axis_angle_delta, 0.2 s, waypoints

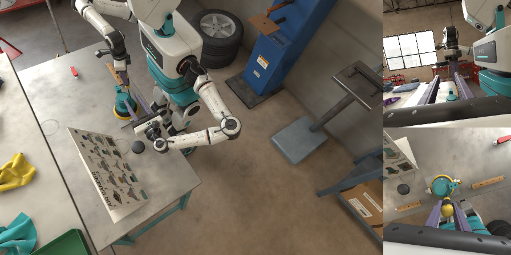R 308 1 239, 0 0 -100, -44 -90 0, 33. L 354 177 306, -1 -100 6, -100 1 0, 48. Base. Camera 536 782 1203, -33 -34 -88, -82 57 8

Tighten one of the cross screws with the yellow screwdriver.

right position: -0.1 0.1 -0.3; rotation: 0.00 0.00 -1.00 26.5; gripper: 0.0
left position: 0.1 0.0 0.0
base: 0.0 0.0 0.0
